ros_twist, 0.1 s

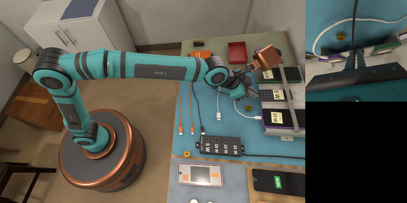R 972 -73 888, 70 -15 -70, 21 98 0, 8. Camera 689 -445 1568, -17 52 -84, 97 -7 -24

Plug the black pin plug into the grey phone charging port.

twist: {linear: {x: 0.000, y: 0.000, z: 0.000}, angular: {x: 0.00, y: 0.00, z: 0.00}}
gripper: {position: 0.020}
